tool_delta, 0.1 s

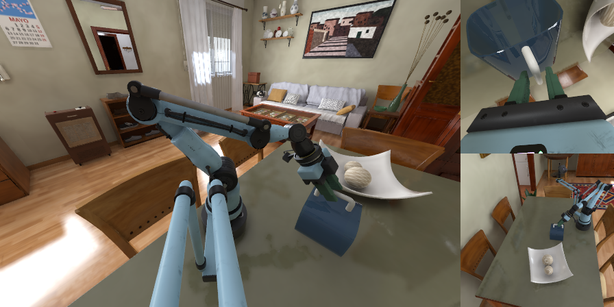R 295 321 321, 62 76 -21, 63 -31 72, 34. Camera 1235, 0 52 86, 100 0 0

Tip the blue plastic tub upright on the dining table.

R502500502500500500500
